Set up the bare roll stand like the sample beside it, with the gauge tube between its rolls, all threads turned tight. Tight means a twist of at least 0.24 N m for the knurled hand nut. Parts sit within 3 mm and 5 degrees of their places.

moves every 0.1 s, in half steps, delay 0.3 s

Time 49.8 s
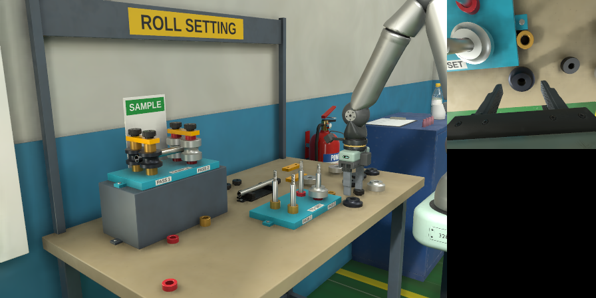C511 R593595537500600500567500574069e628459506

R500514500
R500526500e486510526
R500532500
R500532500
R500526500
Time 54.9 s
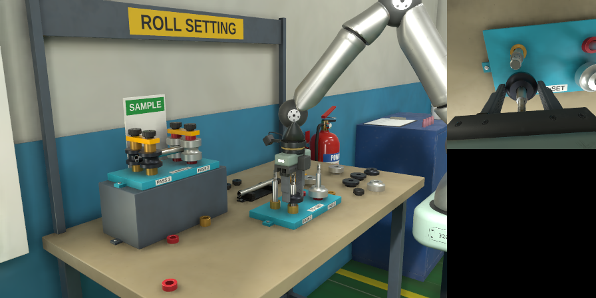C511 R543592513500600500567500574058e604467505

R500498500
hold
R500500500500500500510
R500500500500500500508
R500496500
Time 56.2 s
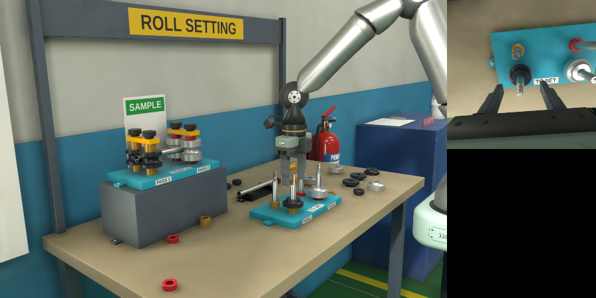C511 R545573514500600500567500574066e620460499

R598502572
R598514572
R597524571
R597530571502500499503
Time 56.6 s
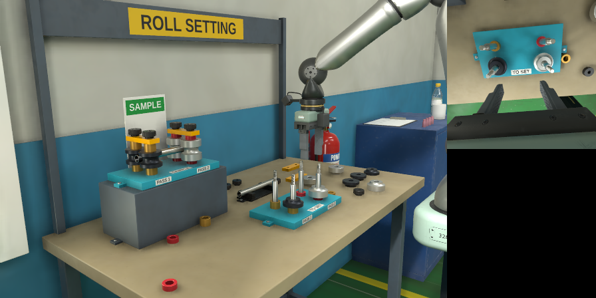C511 R563564528500600500567500574066e633456494

R595536570
R595540570
R593542568
R592544567e499506546
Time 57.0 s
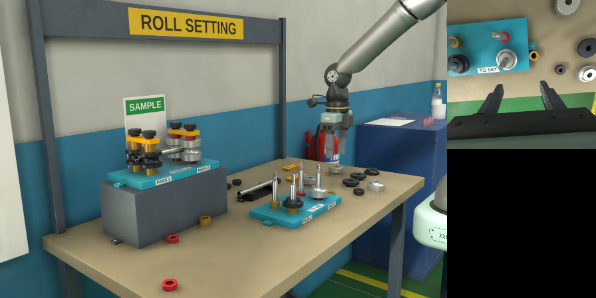C511 R585569544500600500567500574066e637456495

R592548567e498510556
R590552566e495516563
R577552558e496518564
R566550548
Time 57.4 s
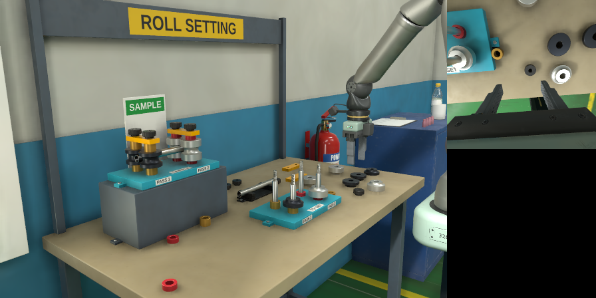C511 R606579560500600500567500574069e637457505

R545544533
R525534520
R511520510
R504506502500500500500
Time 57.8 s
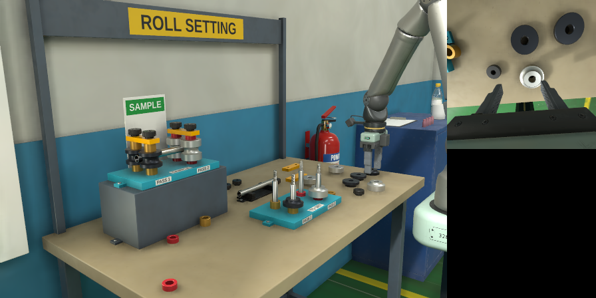C511 R622590572500600500567500574069e636461518

hold
hold
R499518498
R499536498
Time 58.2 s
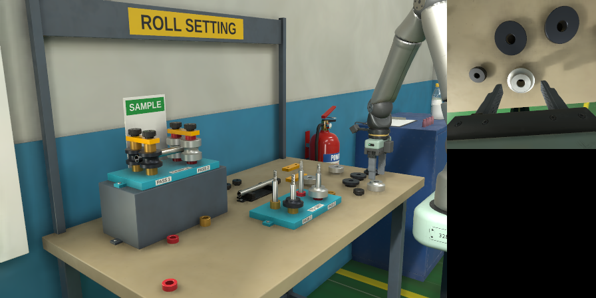C511 R624594573500600500567500574069e636463521

R498538501
R500528500
R500514500
R500504500
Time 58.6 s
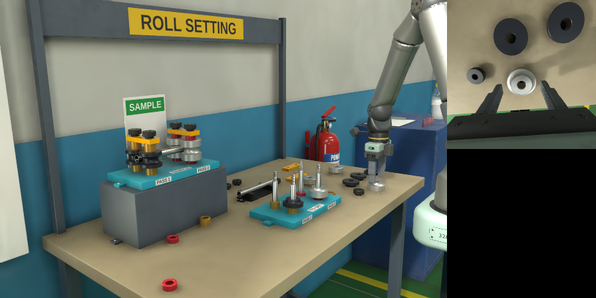C511 R624598573500600500567500574069e635464524

hold
R500500500500500500460
R500500500500500500460
R500500500500500500460
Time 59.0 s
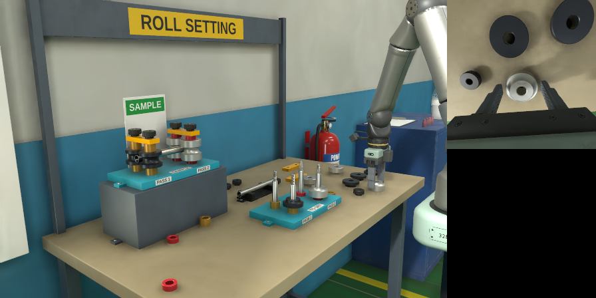C511 R624602573500600500567500574069e634466527

R500500500500500500490
R500500500500500500490
R500500500500500500490
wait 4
R493478497
R481456493
R455438486
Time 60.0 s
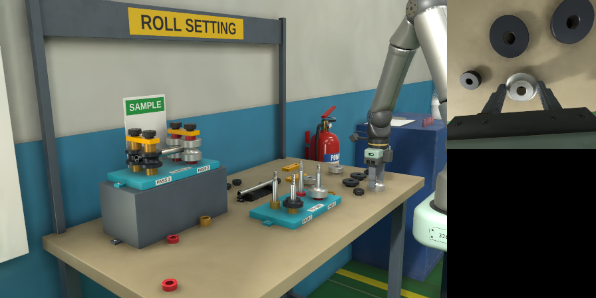C511 R624602573500600500567500574057e634466527

R428428477
R410430470
R405438466
R401444468
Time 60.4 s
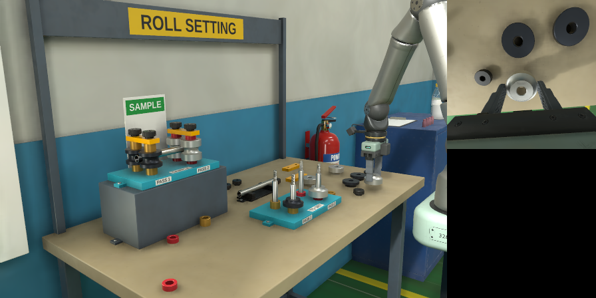C511 R617592571500600500567500574057e633461516

R400446466
R398450466
R396452464
R395456465
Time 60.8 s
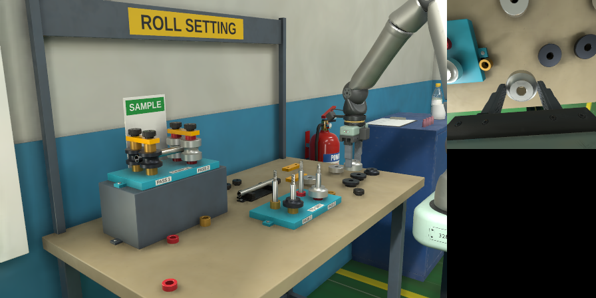C511 R595578563500600500567500574057e631459506

R398460466
R406470468e472508508
R418482472e473510513
R440498481
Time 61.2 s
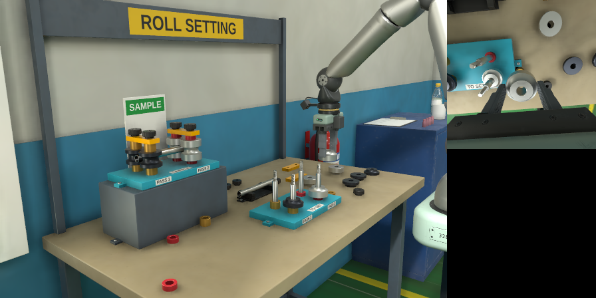C511 R572568555500600500567500574057e626459504

R464510488
R485510495
hold
hold
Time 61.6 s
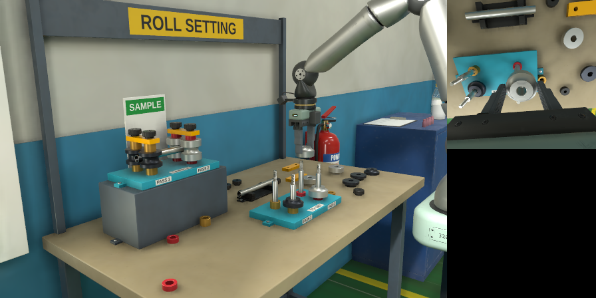C511 R557566549500600500567500574057e621461506

hold
hold
hold
hold
hold
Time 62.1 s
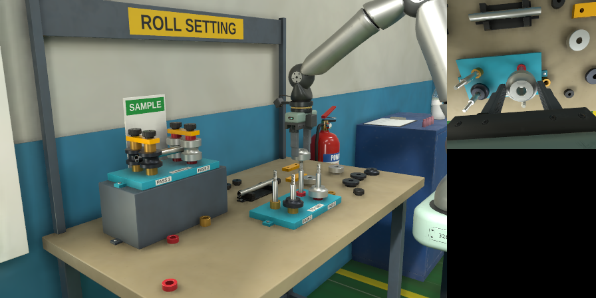C511 R556567549500600500567500574057e620461507

R502508499
R503520498
R502530499
R500536500
R500534500
R500528500
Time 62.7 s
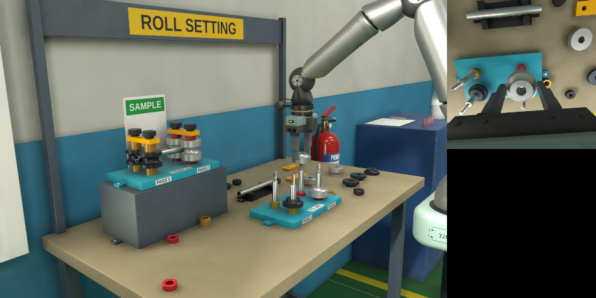C511 R556572549500600500567500574057e618462508

R500536500
R502552499
R502556499
R500550500
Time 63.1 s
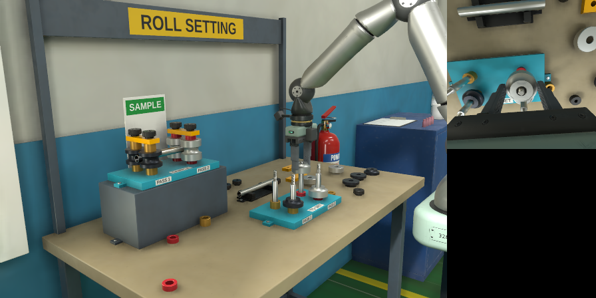C511 R556580549500600500567500574057e615464511

R501538502
R500524500
R502510499
hold
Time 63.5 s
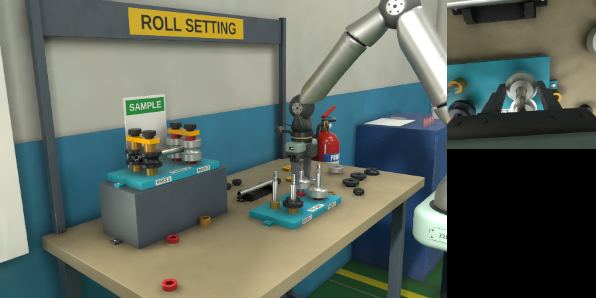C511 R556592549500600500567500574057e609468515

hold
R501500502500502500510
R501500502500502500509
R500498500
hold
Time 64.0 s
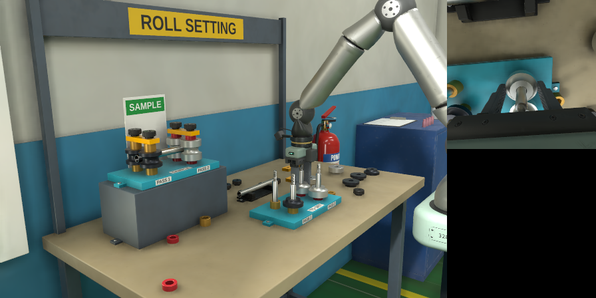C511 R556594549500600500567500574057e608469516

R499496498
R500474500
R500446500
R504416502
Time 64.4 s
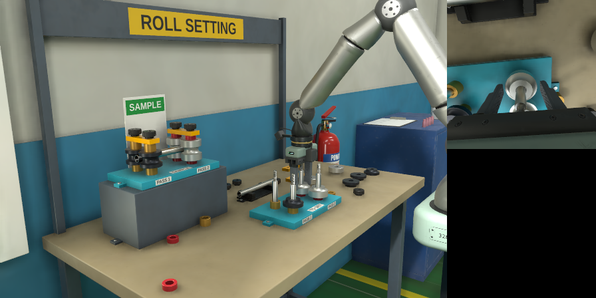C511 R556593549500600500568500574066e608469515

R509398506e553470468
R529402524e558474475
R553418547
R571448564
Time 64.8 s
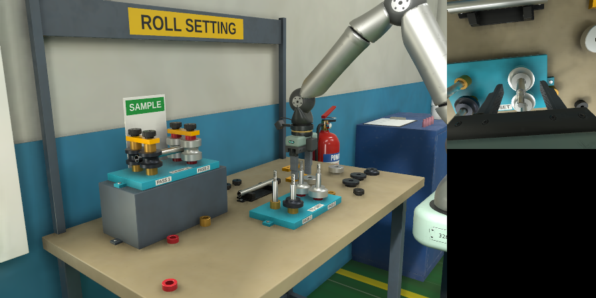C511 R556582549500600500568500574066e614465511

R584476572
R590498578
R590510578
R589518576
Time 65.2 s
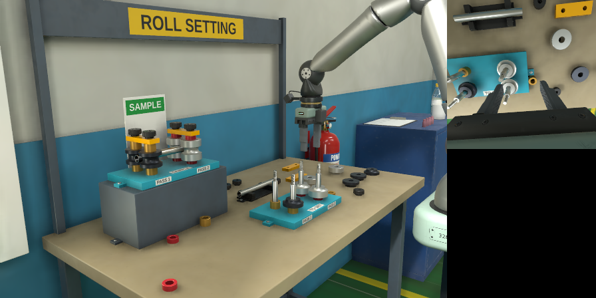C511 R569564560500600500568500574066e627460507

R589524576502500499503
R589528576
R586532576e512516552
R586536576
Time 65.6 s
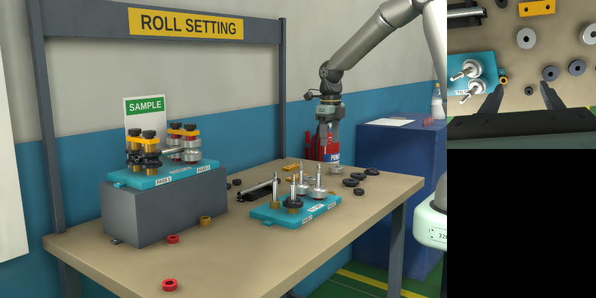C511 R589566578500600500568500574067e629461513

R588538574500500500500
R584540572
R584542572
R584546572
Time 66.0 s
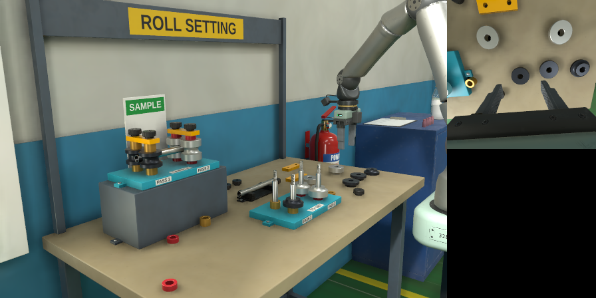C511 R608574595500600500567500574069e632465525

R580548570
R570548562
R559548552e527540554
R540542534
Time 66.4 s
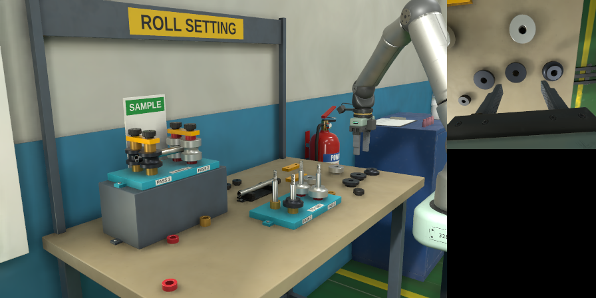C511 R624582609500600500567500574069e634471537

R523532518
R508516509
hold
R500500500
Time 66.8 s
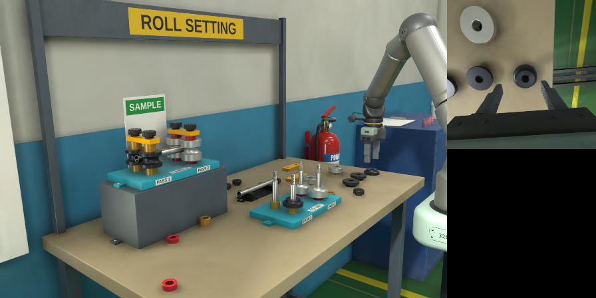C511 R638594621500600500567500574069e639480550

hold
hold
hold
R499512498
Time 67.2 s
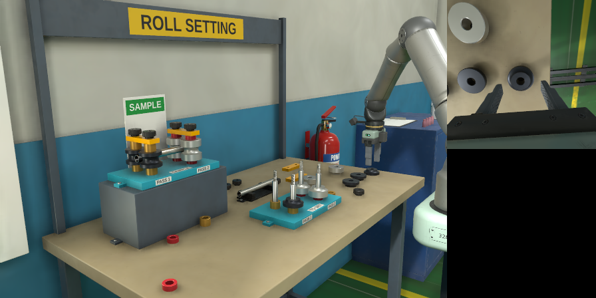C511 R638595622500600500567500574069e639481550

R499528498
R498534501
R498532501
R500526500
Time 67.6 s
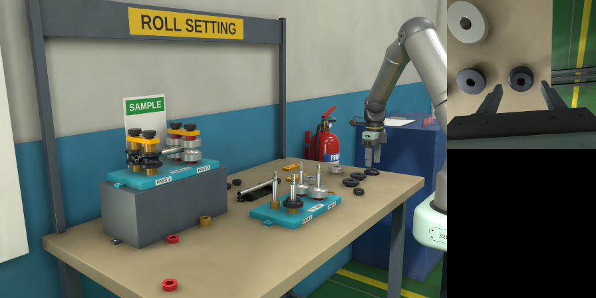C511 R638597622500600500567500574069e639481551

R500518500
R500510500
hold
hold
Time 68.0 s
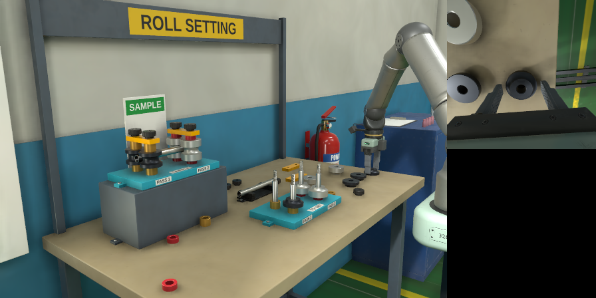C511 R638604622500600500567500574069e639485554

R500498500500500500460
R500500500500500500460
R500500500500500500460
R500500500500500500490
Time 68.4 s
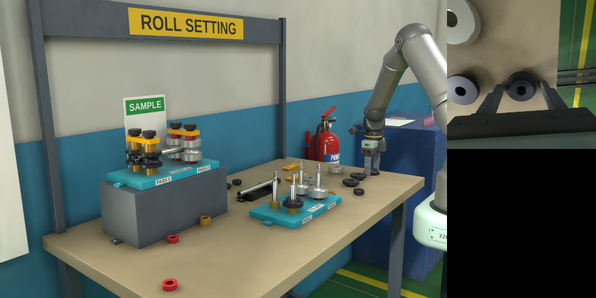C511 R638604622500600500567500574068e639485554

R500500500500500500490
R500500500500500500490
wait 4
R493480493
R481460481
R455446460
R434444440
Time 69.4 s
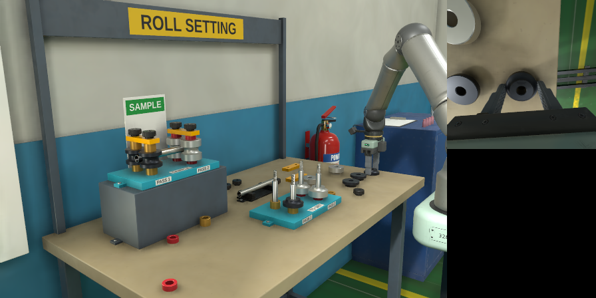C511 R637603621500600500567500574057e639484553

R422446429
R418452424
R416458423
R414460422
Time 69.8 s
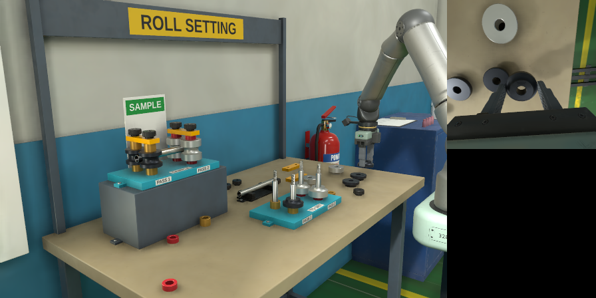C511 R627592611500600500567500574057e635476544

R414460422
R413462423e491474442
R413464423e494478447
R414466422
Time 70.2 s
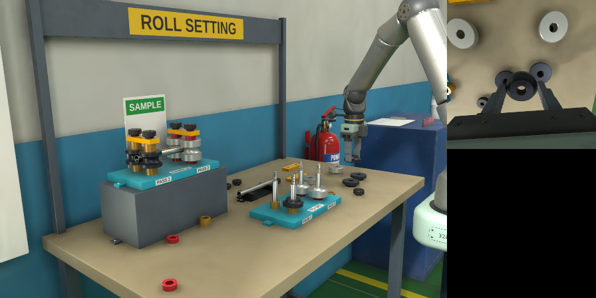C511 R608583594500600500567500574057e629467529

R413468420
R412468421
R412468421
R412470421
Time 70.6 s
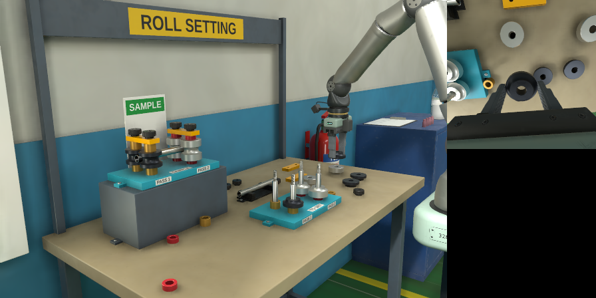C511 R587575574500600500567500574057e627461513

R413472420
R413474420
R412476421
R412480421
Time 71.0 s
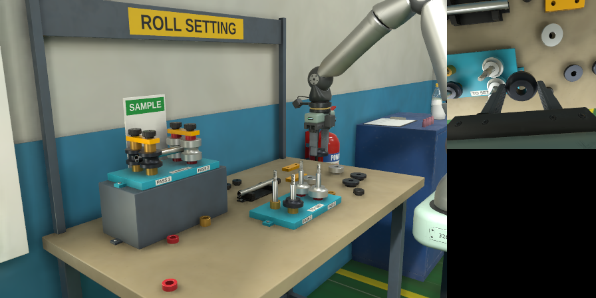C511 R570569558500600500567500574057e625460507

R411486419e469508496
R412492421e464512499
R419502428e457514499
R431514437e457516499
